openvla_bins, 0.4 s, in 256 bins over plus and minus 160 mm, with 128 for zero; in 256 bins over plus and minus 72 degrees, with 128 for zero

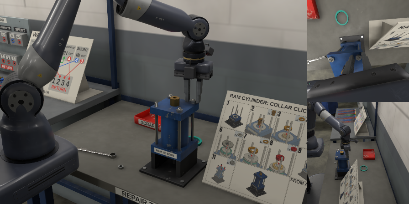R 125 -12 1180, 2 93 36, 92 13 -37, 25. Base. Camera 665, -2 -93 -36

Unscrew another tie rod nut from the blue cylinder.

129 128 128 128 128 128 24 128 128 128
